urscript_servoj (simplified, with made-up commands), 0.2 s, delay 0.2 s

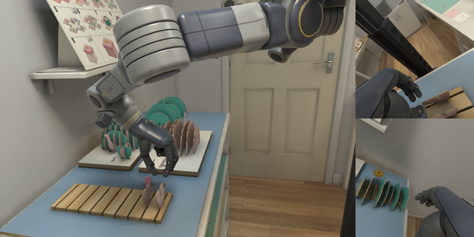R joints 50 71 -51 99 51 -97 27, 540 -269 315, 0 0 -100, 100 0 0, 96, tips 15 -12 123, 21 106 124, 4 106 125, -13 107 122, -28 104 102. L joints 64 83 -112 82 114 -96 -137, 338 332 98, -4 -1 -100, 88 46 -4, 12, tips 15 -33 124, 24 -61 125, 6 -61 125, -10 -40 66, -21 -39 60. Torso joints 691. Base. Camera -56 787 436, 55 -77 -32, -82 -57 -6
right: servoj([0.8685, 1.2306, -0.8955, 1.7204, 0.8961, -1.6949, 0.4701])
right: rq_move(0)
right: set_thumb([0.015, -0.012, 0.123])
right: set_index([0.021, 0.106, 0.124])
right: set_middle([0.004, 0.106, 0.125])
right: set_ring([-0.013, 0.107, 0.122])
right: set_little([-0.028, 0.104, 0.102])
left: servoj([1.1139, 1.4561, -1.9493, 1.4240, 1.9870, -1.6744, -2.3830])
left: rq_move(222)
left: set_thumb([0.015, -0.033, 0.124])
left: set_index([0.024, -0.061, 0.125])
left: set_middle([0.006, -0.061, 0.125])
left: set_ring([-0.010, -0.040, 0.066])
left: set_little([-0.021, -0.039, 0.060])
set_torso([0.691])
set_base([0.000, 0.000, 0.0000])

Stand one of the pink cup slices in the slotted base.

left: servoj([1.1020, 1.4717, -1.9957, 1.4471, 1.9015, -1.7161, -2.5636])
left: rq_move(223)
left: set_middle([0.006, -0.060, 0.125])
left: set_little([-0.020, -0.039, 0.060])
set_base([0.000, 0.000, 0.0001])
